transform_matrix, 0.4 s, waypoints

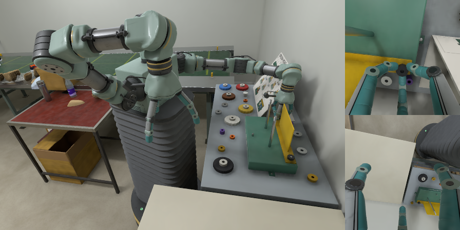R 381 -357 404, 0 0 -100, 0 100 0, 142, tips 0 -82 147, 71 41 147, -71 41 147. L 599 312 77, -6 -9 -99, -82 57 -1, 21, tips 0 18 146, 17 -9 146, -16 -10 145. Base. Camera 686 -737 736, -50 67 -54, 83 55 -10
right matrix: -1.000 0.001 0.000 0.381 0.001 1.000 0.001 -0.357 0.000 0.001 -1.000 0.404; gripper: 0.142; thumb: 0.000 -0.082 0.147; index: 0.071 0.041 0.147; middle: -0.071 0.041 0.147
left matrix: -0.565 -0.823 -0.056 0.599 -0.818 0.568 -0.093 0.312 0.109 -0.007 -0.994 0.077; gripper: 0.021; thumb: 0.000 0.018 0.146; index: 0.017 -0.009 0.146; middle: -0.016 -0.010 0.145
base: 0.000 0.000 0.000

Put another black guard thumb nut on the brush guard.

right matrix: -1.000 0.002 0.000 0.381 0.002 1.000 0.001 -0.357 0.000 0.001 -1.000 0.404
left matrix: -0.885 -0.463 -0.050 0.598 -0.457 0.884 -0.092 0.312 0.087 -0.059 -0.994 0.076; gripper: 0.006; thumb: 0.000 0.007 0.141; index: 0.003 0.000 0.138; middle: -0.002 -0.001 0.138
